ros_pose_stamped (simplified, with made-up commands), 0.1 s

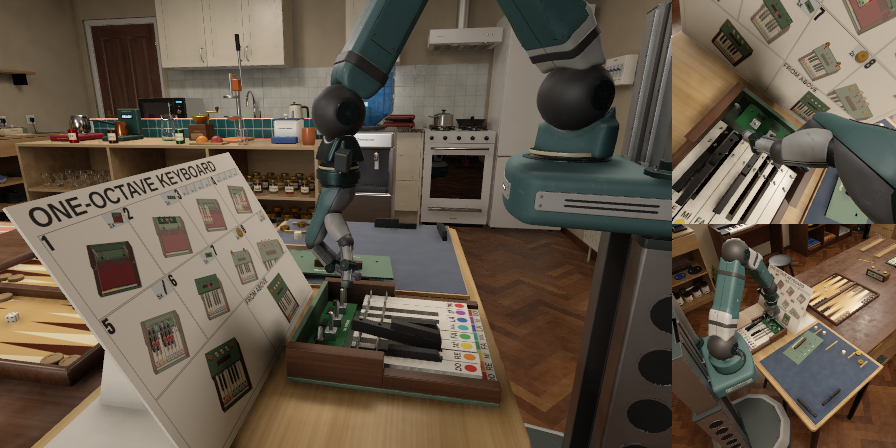R 348 294 100, -60 -5 -80, 80 7 -60, 0, tips 74 41 109, 20 47 120, 6 40 64. Base. Camera 163 828 341, 37 -89 -28, -93 -38 -1
pose: {position: {x: 0.3481, y: 0.2943, z: 0.1003}, orientation: {x: -0.640, y: -0.700, z: 0.233, w: 0.214}}
gripper: {position: 0.0000}
thumb: {thumb_x: 0.0739, thumb_y: 0.0405, thumb_z: 0.1094}
index: {index_x: 0.0201, index_y: 0.0472, index_z: 0.1200}
middle: {middle_x: 0.0056, middle_y: 0.0400, middle_z: 0.0638}
base: {forward: 0.0000, left: 0.0000, turn_left: 0.000}

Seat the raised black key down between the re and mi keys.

pose: {position: {x: 0.3019, y: 0.3104, z: 0.0977}, orientation: {x: -0.640, y: -0.711, z: 0.201, w: 0.213}}
thumb: {thumb_x: 0.0738, thumb_y: 0.0407, thumb_z: 0.1092}
index: {index_x: 0.0201, index_y: 0.0470, index_z: 0.1199}
middle: {middle_x: 0.0055, middle_y: 0.0400, middle_z: 0.0644}
base: {forward: 0.0001, left: 0.0000, turn_left: 0.001}
